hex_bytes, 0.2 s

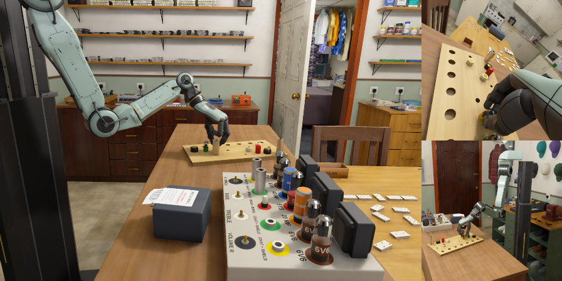R 29 326 1092, 5 100 -2, 93 -5 -37, 13, tips 20 41 149, 31 72 150, 8 73 151, -13 48 80. Base. Camera 388, 0 29 96, 100 -1 0

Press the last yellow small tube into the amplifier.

8067FC819800800800FFF7FF8097EC8018118018008157F6800800800800800800
